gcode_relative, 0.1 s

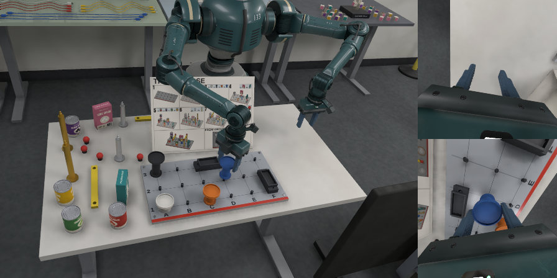R 575 -165 104, 0 -1 -100, 87 50 -1, 59. L 403 254 100, -1 0 -100, 1 -100 0, 52. Base. Camera 1332 -577 934, -70 30 -65, 29 95 12

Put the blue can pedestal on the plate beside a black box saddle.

T1 G91 G1 X0.0 Y0.0 Z0.0 A0.0 B0.0 C0.0 S45.6
